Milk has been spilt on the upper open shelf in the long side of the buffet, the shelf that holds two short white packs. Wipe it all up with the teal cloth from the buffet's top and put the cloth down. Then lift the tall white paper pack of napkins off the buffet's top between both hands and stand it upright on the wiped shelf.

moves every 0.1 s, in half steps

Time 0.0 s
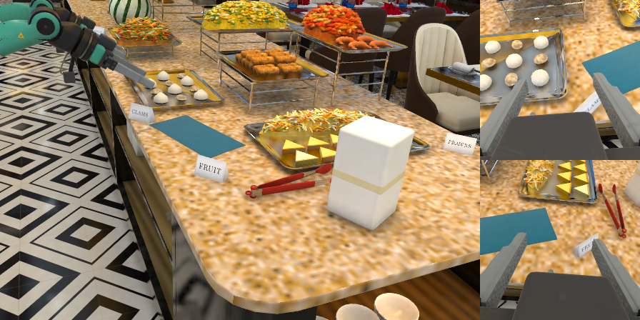C527 R451584517577554533539500408080e348561473 L412591609577554533539500408080e308562565

hold
B503502500
B510507500
B520514500
B530521500
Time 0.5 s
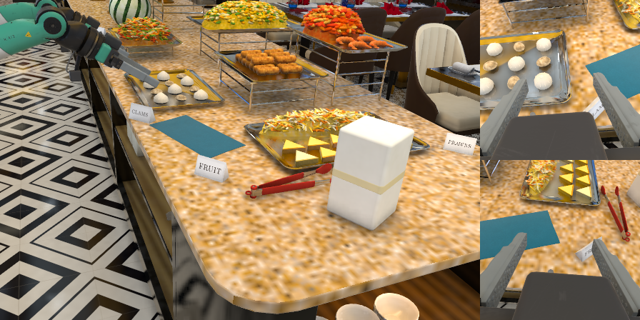C527 R454584522577554533539500408080e350561477 L415591614577554533539500408080e310562568

B538527500
B546532500
B552536500
B556539500
B557540500
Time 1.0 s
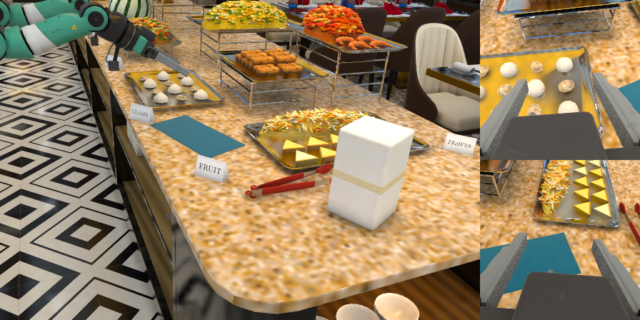C527 R470584548577554533539500408080e366561501 L431591640577554533539500408080e326562593

B556540500
B554538500
B550536501
B545532501
B537526500
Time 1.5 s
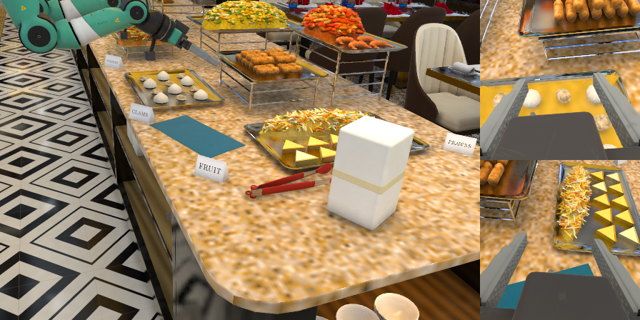C527 R487584575577554533539500408080e383561529 L448591667577554533539500408080e343562620

B528520500
B519513500
hold
hold
hold
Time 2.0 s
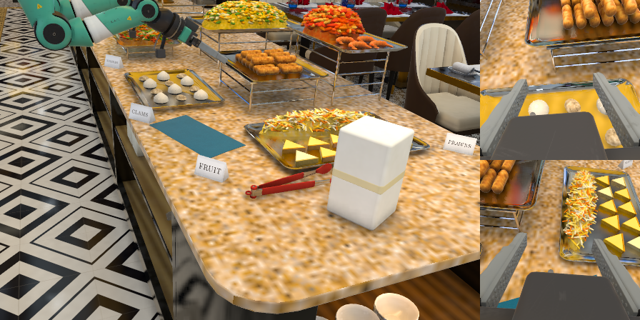C527 R491584581577554533539500408080e388561538 L452591673577554533539500408080e348562629

hold
hold
hold
R492518495498496504500 L472506482499502503491
R484540489495492508500 L441514464499506506478
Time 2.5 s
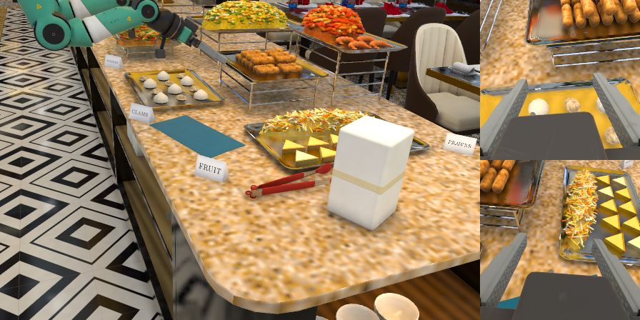C527 R491585581577555533540500408080e388561538 L450591672577555533539500408072e348562629

R471566481491486513500 L405524442497508509500
R463582476491482515500 L386528431497510509481
R459590474489480516500 L377530424498510511500
R457594473488480518500 L374532422496510512487
R457596473488480518500 L372532421496510512500
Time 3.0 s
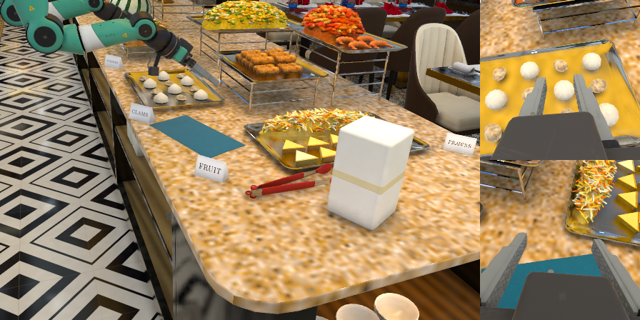C527 R483601577566565538551498414080e385563535 L428597658575561527533501406032e328565620

R458596472488480518500 L371532422496512512488
R455596472489478519500 L371532422496512512500
R457596471489478519500 L371530422496512512488
R458592472489480519500 L372530421496512512500
R459588474489480516500 L374530422496512512493
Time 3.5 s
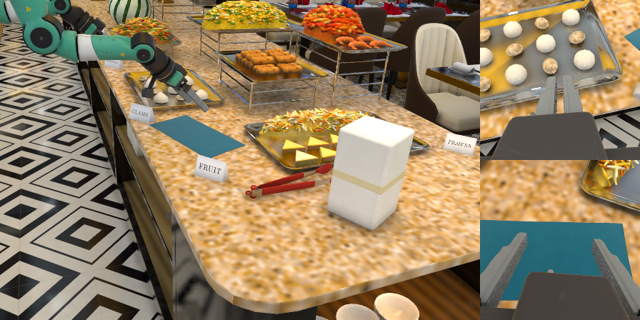C527 R475620571552575541563499422080e385563532 L403603642571567519525501403000e303561612

R464576478491484515500 L386528431497510509500
R471562481491486513500 L406522444497508507500
R482538488494492509500 L438514464
L469506482499504503500
R496506498
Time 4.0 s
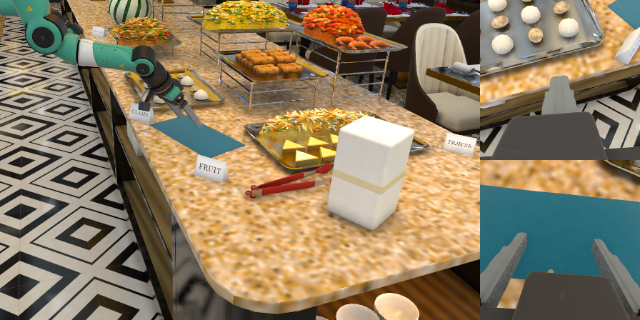C527 R471630568543580541569500427080e387562532 L388606634569570515521500402000e286553611

hold
hold
hold
R515520512494500506500
R526540521490500511500
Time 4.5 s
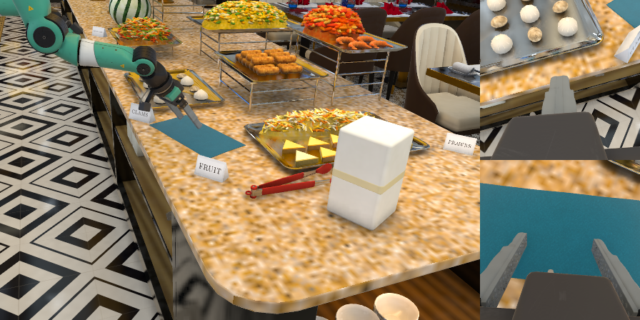C527 R471631569542581540569500427080e387562532 L388607633569571515521500402000e287553610

R534556530487500513500
R530558528487500513500
R519550519
R511540510
hold
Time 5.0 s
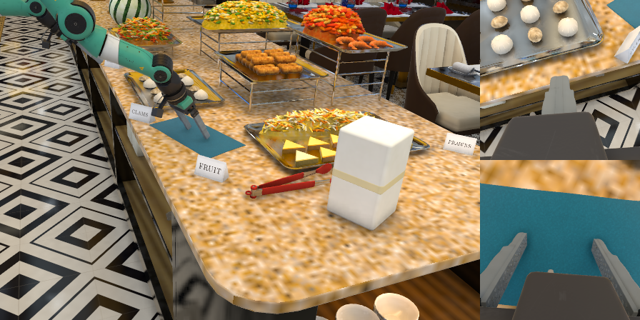C527 R476641573537586535569500427080e404555538 L388607633569571515521500402000e286553610

hold
R496510498498500501500
hold
hold
L499500498
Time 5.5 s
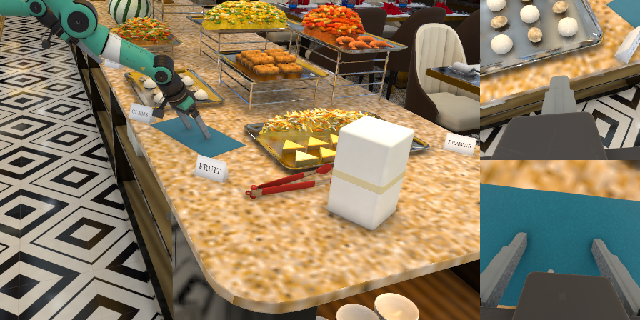C527 R477641573537586535569500427080e405554538 L388607633569571515521500402000e287553610

hold
hold
hold
hold
R493508497498500501490
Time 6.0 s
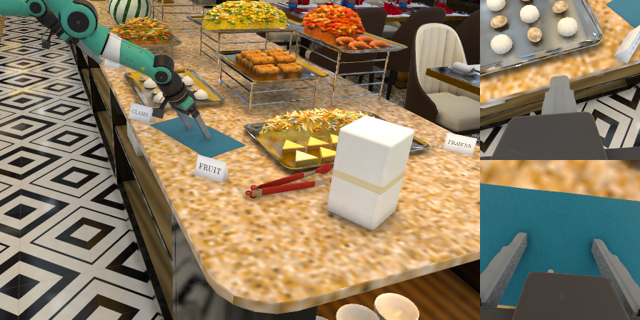C527 R477641573537586535569500427080e405554538 L388607633569571515521500402000e286553611

R493506497498500501490
R492506495498500501490
R492506495498500501490
R492506495498500501490
R491506494498500501490
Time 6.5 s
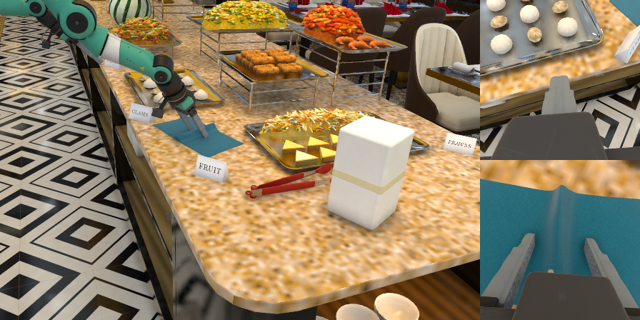C527 R476641573537586535569500427059e404554538 L388607633569571515521500402000e286553611

R491506494498500501490
R490506495498500501490
R491506497498500501490
R491506497498500501490
R492506495500500500490
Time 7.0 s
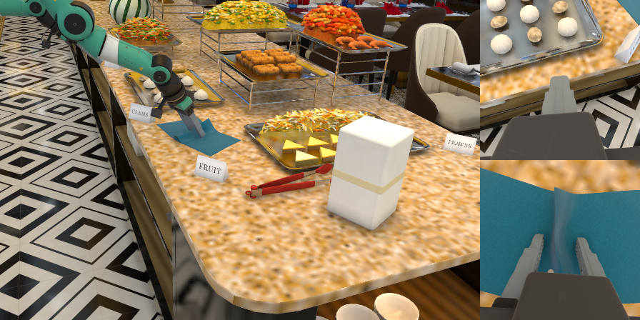C527 R476641572537586534569500427033e403555538 L388607633569571515521500402000e286553611

R495506496500500500490
R495506496500500500490
R496506498498500501490
R494506499498500501490
R496506498498500501490
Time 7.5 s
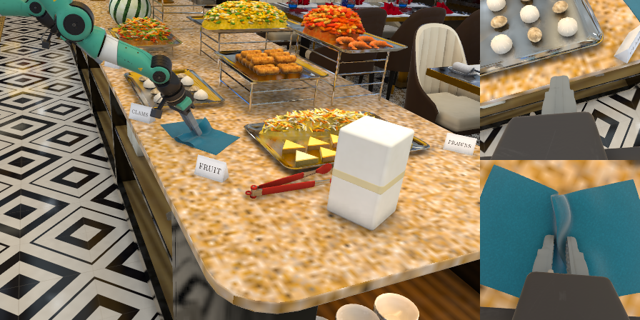C527 R475641572537586535569500427012e403555538 L388607633569571515521500402000e286553611

R496506498498500501493
R495506496498500501494
hold
hold
hold
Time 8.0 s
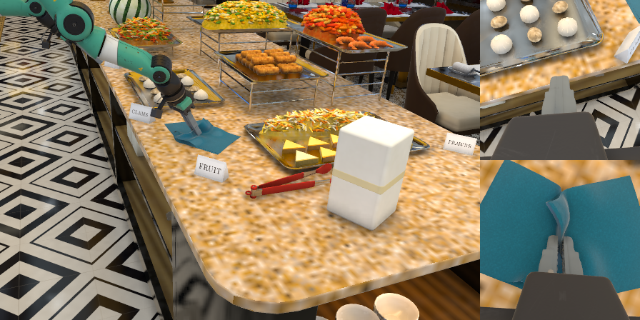C527 R476641572537586534569499427005e403555538 L388607633569571515521500402000e286553611

hold
hold
hold
hold
hold
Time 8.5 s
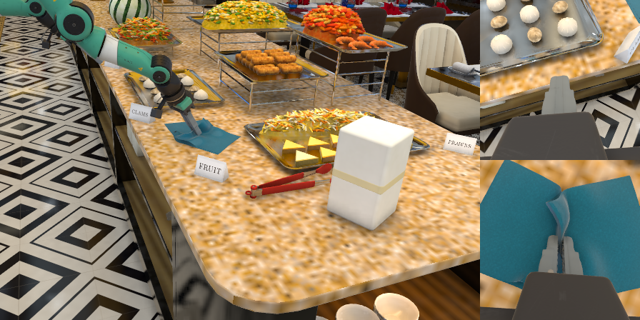C527 R476641572537586534569499427005e403555538 L388607633569571515521500402000e286553611

hold
hold
hold
hold
hold
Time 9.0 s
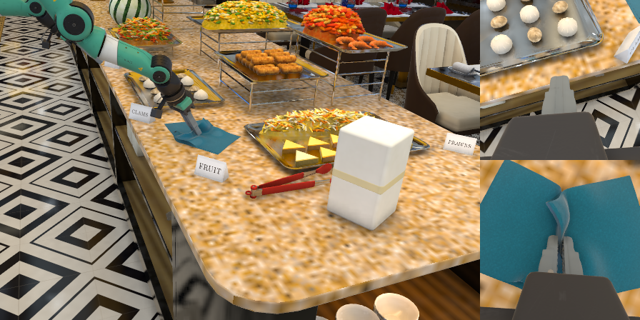C527 R476641572537586534569499427005e403555538 L388607633569571515521500402000e286553611

hold
hold
hold
hold
hold
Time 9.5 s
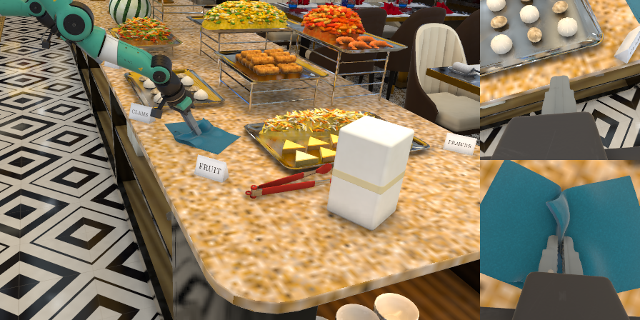C527 R476641572537586534569499427005e403555538 L388607633569571515521500402000e286553611

hold
hold
hold
hold
hold
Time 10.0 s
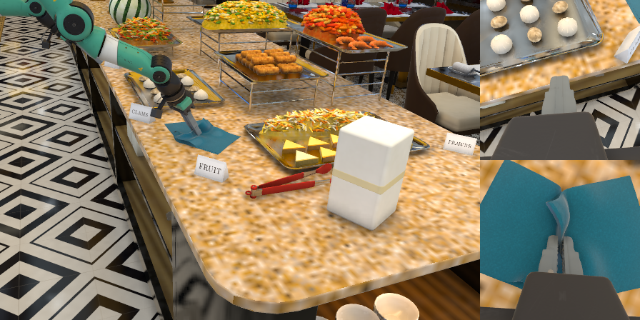C527 R476641572537586534569499427005e403555538 L388607633569571515521500402000e286553611

hold
hold
hold
hold
hold
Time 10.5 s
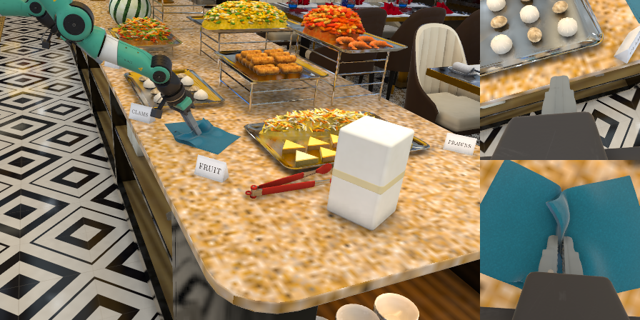C527 R476641572537586534569499427005e403555538 L388607633569571515521500402000e286553611

hold
hold
hold
hold
hold
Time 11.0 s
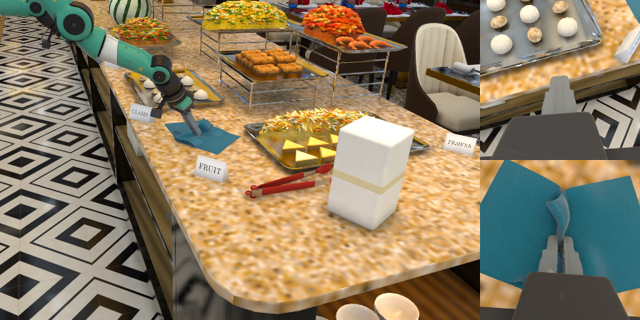C527 R476641572537586534569499427005e403555538 L388607633569571515521500402000e286553611

hold
hold
hold
hold
hold
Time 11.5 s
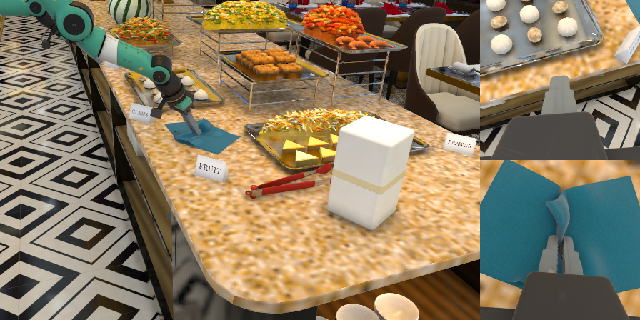C527 R476641572537586534569499427005e403555538 L388607633569571515521500402000e286553611

hold
hold
hold
hold
R494502499
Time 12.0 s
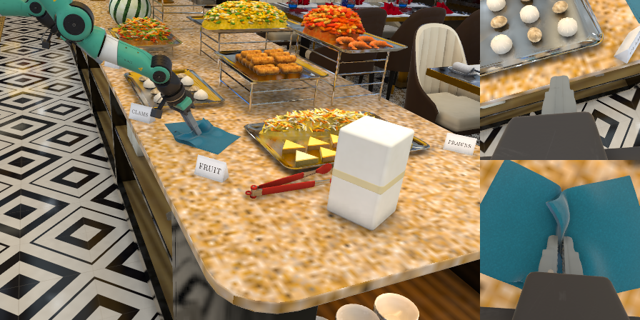C527 R476641572537586534569499427005e403555538 L388607633569571515521500402000e286553611

R494480499
R494452499503502501500
R497418499510506489500
R497394499519510478500
R493378497523516469500
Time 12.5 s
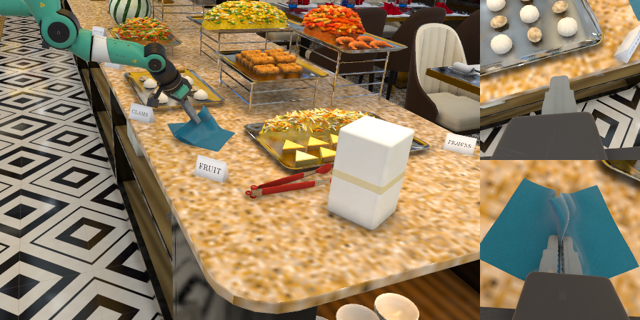C527 R475629572543582537566499425004e394560535 L388607633569571515521500402000e286553611

R490368495526522467500
R483364492525526465500
R472364487524528468500
R452376477520530473500
R427390468516530477500
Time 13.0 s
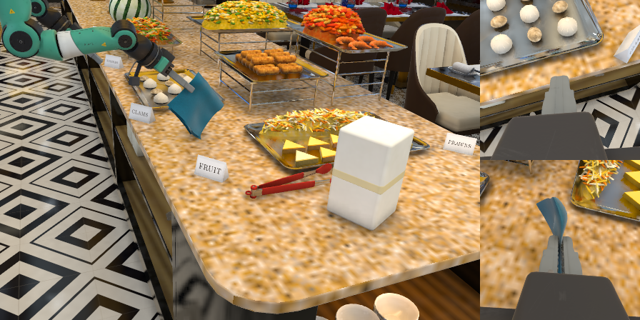C527 R470604569566565539552499414004e373565530 L388607633569571515521500402000e286553611

R401420457510528486500
R382448450506524494500
R372476445501518502500
R366496444499516506500
R364514445496512512500
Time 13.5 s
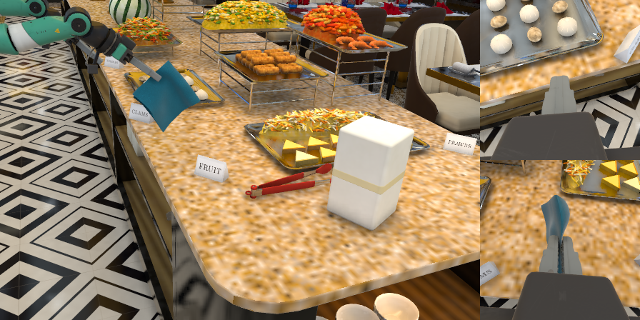C527 R447596559572563530538500408004e348563522 L388607633569571515521500402000e286553611

R363530446493510519500
R366544448492506522500
R370558450492504524500
R382578455490502528500
R398592461488500534500
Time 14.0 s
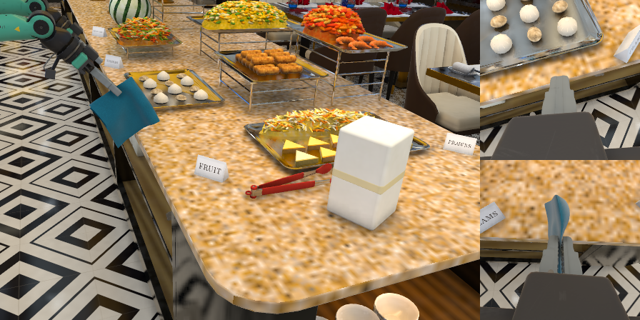C527 R424604550564573524535500406004e328554514 L388607633569571515521500402000e286553611

R421594470487500532500
R444582479490500528500
R465554487
R484528494
hold
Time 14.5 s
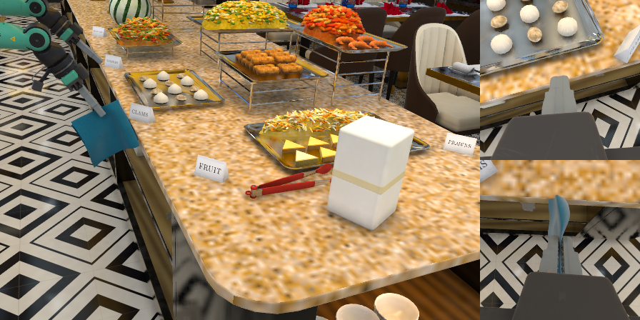C527 R412619545551584519535500406004e326552513 L388607633569571515521500402000e286553611

hold
hold
hold
hold
hold
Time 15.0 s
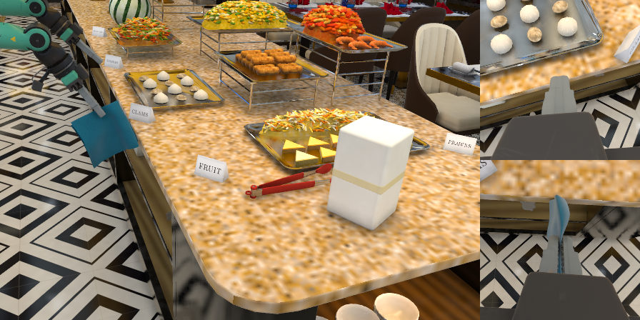C527 R412619545551584519535500406004e326552513 L388607633569571515521500402000e286553611

hold
hold
hold
hold
R500504500 L500504500
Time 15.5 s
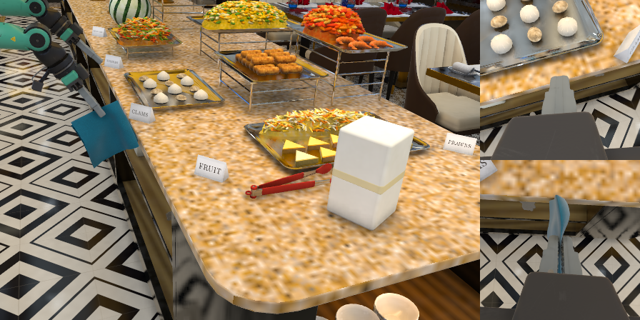C527 R412619545551584519535500406004e326552513 L388607633569571515521500402000e286553611

R500510500e499510503 L500510500e502510499
R500520500e499520503 L500520500e502520499
R500528500e499530503 L500528500e500530500
R500536500e500538500 L500536500e500538500
R500544500e500546500 L500544500e500546500
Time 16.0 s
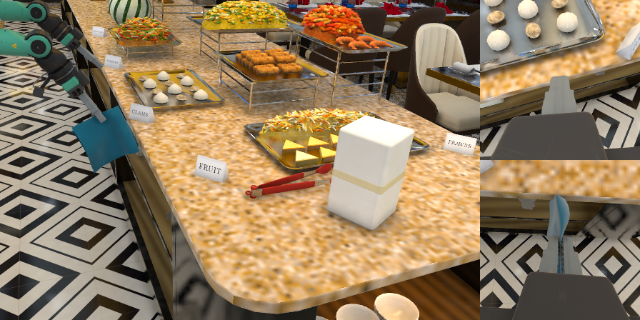C527 R412624545551584519535500406004e326556513 L388611633569571515521500402000e286557611

R500552500e500552500 L500552500e500554500
R500560500e501558502 L500560500e502558499
R500568500e501560502 L500568500e503560501
R500570500e503560501 L500570500e503560501
R500566500e503560501 L500566500e503560501
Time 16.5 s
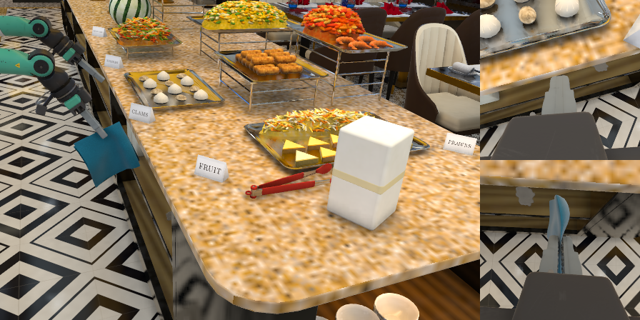C527 R412637545551584519535500406004e326567514 L388624633569571515521500402000e287568611

R500560500e500558500 L500560500e500558500
R500558500e500558500 L500558500e500558500
R500556500e500558500 L500556500e500558500
R499558498e500558500 L500558500e500558500
R499558498e500558500 L500558500e500558500
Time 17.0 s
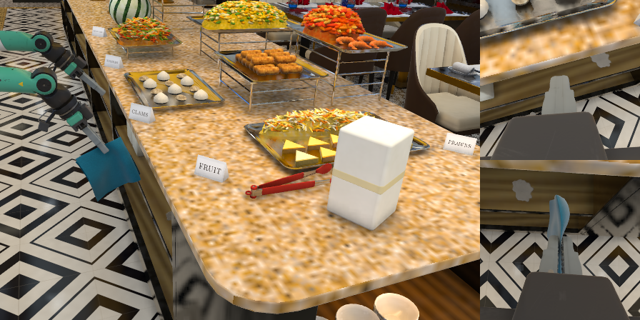C527 R412648545551584519535500406004e326579513 L388636633569571515521500402000e287580611

R499556498e500558500 L500558500e500558500
R500558500e500558500 L500558500e500558500
R500556500e500558500 L500556500e500558500
R500560500e501558502 L500558500e500558500
R500558500e500558500 L500558500e500558500
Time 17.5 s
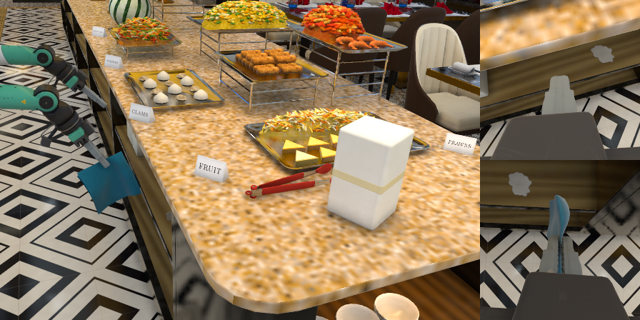C527 R412658545551584519535500406004e326590514 L388646633569571515521500402000e287591611

R500560500e503558501 L500560500e500558500
R500558500e502558499 L500558500e500558500
R500556500e500558500 L500556500e500558500
R500554500e500558500 L500556500e500558500
R500558500e500558500 L500558500e500558500
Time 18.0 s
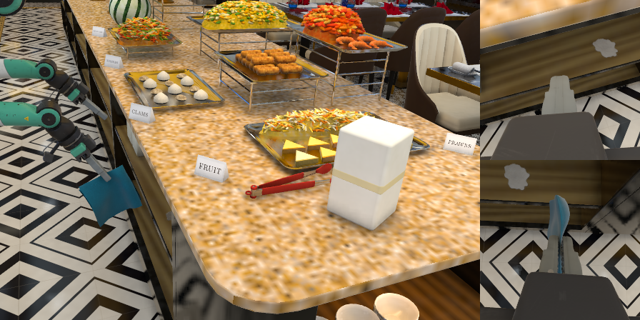C527 R412671545551584519535500406004e326602514 L388658633569571515521500402000e287603611

R500558500e500558500 L500558500e500558500
R500558500e500558500 L500556500e500558500
R500558500e500558500 L500558500e500558500
R500556500e500558500 L500556500e500558500
R500558500e500558500 L500560500e500558500
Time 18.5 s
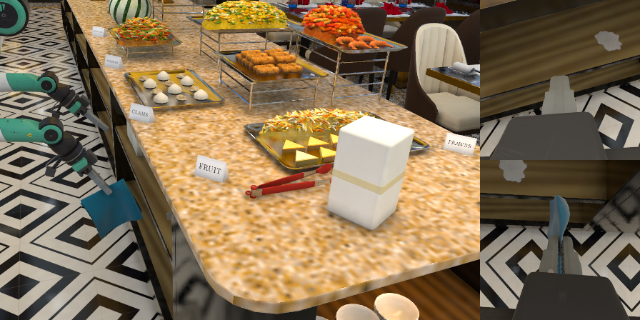C527 R412681545551584519535500406004e326613514 L388669633569571515521500402000e287614611

R500558500e500558500 L500560500e500558500
R500556500e500558500 L500558500e500558500
R500556500e500558500 L500556500e500558500
R500558500e500558500 L500558500e500558500
R500560500e500558500 L500558500e500558500
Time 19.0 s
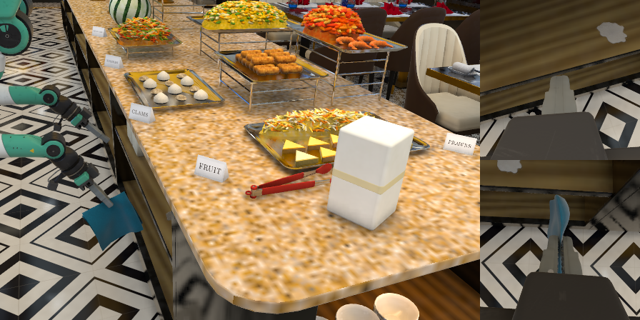C527 R412694545551584519535500406004e326625514 L388681633569571515521500402000e287626611

R500558500e500558500 L500558500e500558500
R500556500e500558500 L500556500e500558500
R500558500e500558500 L500558500e500558500
R500558500e500558500 L500558500e500558500
R500558500e500558500 L500558500e500558500
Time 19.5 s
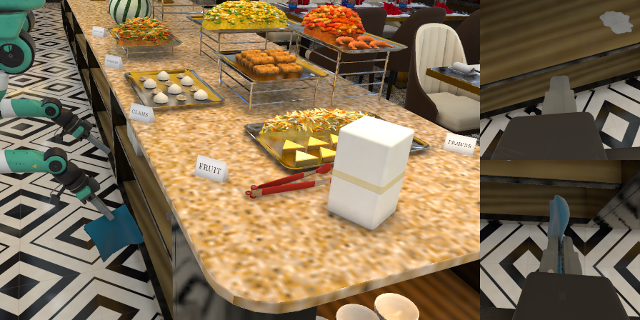C527 R412705545551584519535500406004e326636514 L388693633569571515521500402000e287637611

R500556500e500558500 L500558500e500558500
R500556500e500558500 L500556500e500558500
R500552500e500558500 L500552500e500558500
R500546500e499556498 L500546500e500558500
R500538500e497548499 L500538500e500548500
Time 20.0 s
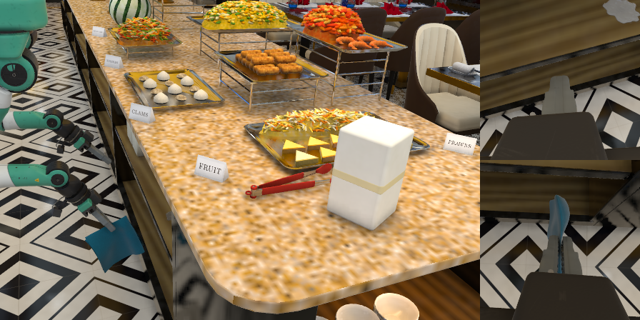C527 R412716545551584519535500406004e326648514 L388703633569571515521500402000e287648611

R500530500e500536500 L500530500e500536500
R500520500e500522500 L500520500e500522500
R500512500
hold
hold
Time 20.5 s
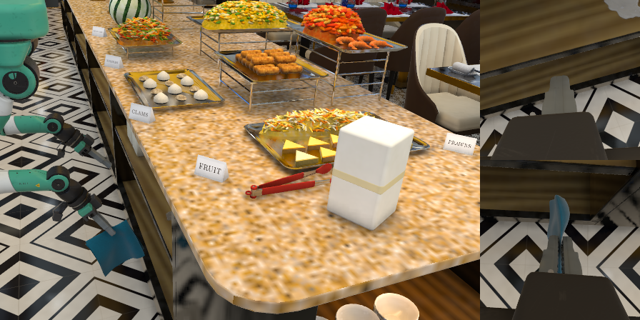C527 R412719545551584519535500406004e326652513 L388706633569571515521500402000e286653611

hold
L500502500
hold
hold
R532484508503500493500
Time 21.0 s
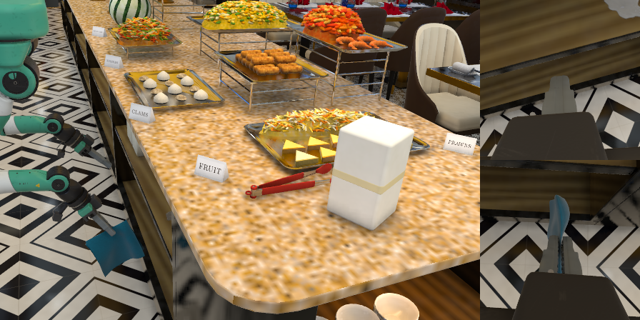C527 R412719545551584519535500406004e326652513 L388707633569571515521500402000e286653611

R565468515506498484500
R603450524510498472500
R624440529512496466500
R635436532512496464500
R639438534513496465500
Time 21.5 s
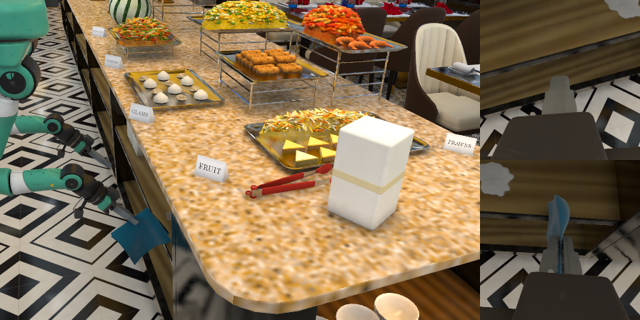C527 R433709551565572526537500407004e333657520 L388707633569571515521500402000e286653611

R643450536513498468500
R645464540510498472500
R644484543508498478500
R639504546505496485500
R621530555503496493500
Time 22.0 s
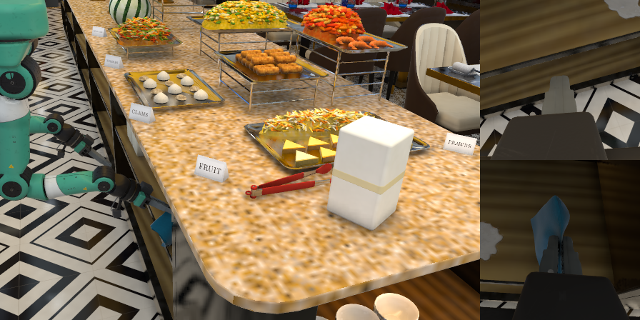C527 R461705559575559531539500408004e353664525 L388707633569571515521500402000e286653611

R593552566499496503500
R549574573496496512500
R509588577493494519500
R479596578491494523500
R466598577489494524500
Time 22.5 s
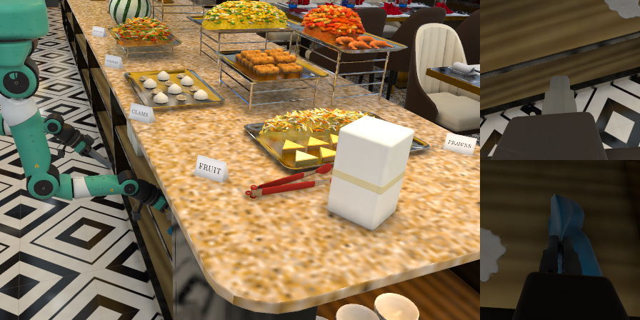C527 R469718572569565532541500409004e371665530 L388707633569571515521500402000e286653611

R462596577489494524500
R462590577489492524500
R461570580491492520500
R461546580494490513500
R462524582497490507500
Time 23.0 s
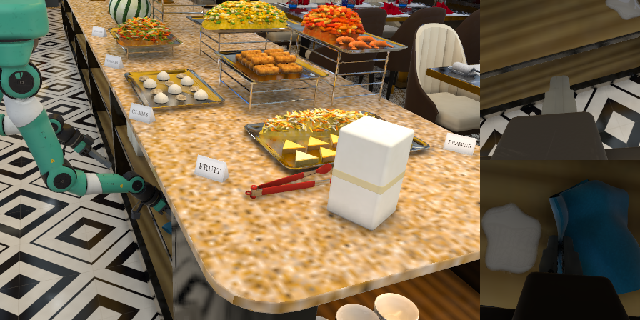C527 R462733587559576530545500411005e379664537 L388707633569571515521500402000e286653611

R462512582498488504500
R463504583499488503500
R462504582499488503500
R463504583501490502500
R463504583501490502500
